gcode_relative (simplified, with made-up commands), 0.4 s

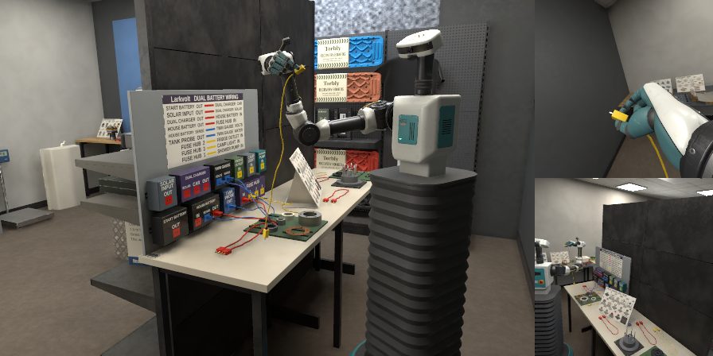R 500 -121 1526, -26 86 -44, 81 44 39, 5, tips 15 32 124, 16 58 125, 7 45 62, -10 43 56, -22 42 51. Base. Camera 1315 962 1453, -52 -83 -21, -84 54 -2

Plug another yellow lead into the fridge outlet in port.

G91 G1 X0.0 Y0.0 Z0.0 A0.0 B0.0 C0.0 S0.0
